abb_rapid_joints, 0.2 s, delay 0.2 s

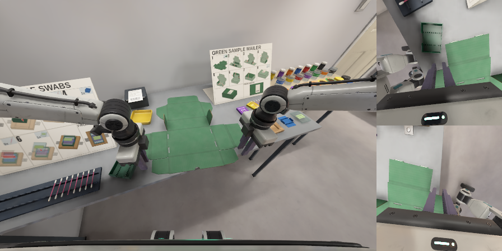R joints 108 47 -124 110 95 -66 -46, 429 -232 31, 0 0 -100, -97 -24 0, 20. L joints 106 42 -121 122 90 -66 -9, 368 172 31, 0 0 -100, 100 7 0, 20. Torso joints 308. Base. Head 0 48. Camera 148 0 496, 67 0 -74, 0 -100 0
T_ROB_R: MoveAbsJ [107.7,46.8,-124.5,109.6,94.7,-65.9,-45.7], vmax, fine, tool0;
T_ROB_R: g_MoveTo 20.0;
T_ROB_L: MoveAbsJ [106.1,41.8,-121.4,121.8,89.8,-66.3,-9.5], vmax, fine, tool0;
T_ROB_L: g_MoveTo 20.0;
Set_torso [308.1];
Set_base [0.0,0.0,0.0];
Set_head [0.0,47.9];

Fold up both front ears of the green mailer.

T_ROB_R: MoveAbsJ [104.9,45.1,-124.9,108.6,92.8,-64.1,-44.3], vmax, fine, tool0;
T_ROB_L: MoveAbsJ [104.3,39.5,-123.5,120.8,87.0,-63.5,-7.8], vmax, fine, tool0;
Set_torso [307.3];
